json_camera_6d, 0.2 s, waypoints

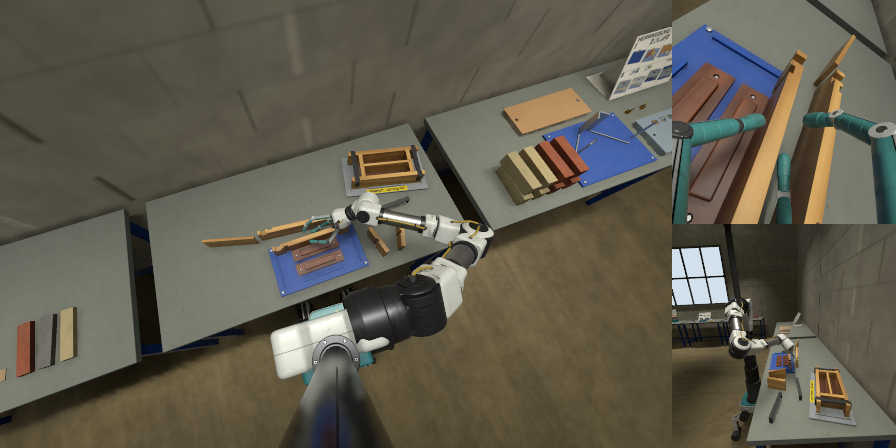R -109 43 1134, -78 40 48, -29 -91 29, 47, tips 0 -30 199, 26 15 199, -27 15 199. Base. Camera 1155, 0 -36 -93
{"arm": {"position": [-0.109, 0.043, 1.134], "rotation": [-0.549, -0.088, -0.831, -0.287, -0.914, 0.287], "gripper": 0.047, "thumb": [0.000, -0.030, 0.199], "index": [0.026, 0.015, 0.199], "middle": [-0.027, 0.015, 0.199]}, "base": [0.000, 0.000, 0.000]}

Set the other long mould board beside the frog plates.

{"arm": {"position": [-0.139, 0.005, 1.116], "rotation": [-0.622, -0.089, -0.778, -0.271, -0.908, 0.321], "gripper": 0.050, "thumb": [0.000, -0.032, 0.200], "index": [0.028, 0.016, 0.200], "middle": [-0.028, 0.016, 0.200]}, "base": [0.000, 0.000, 0.000]}
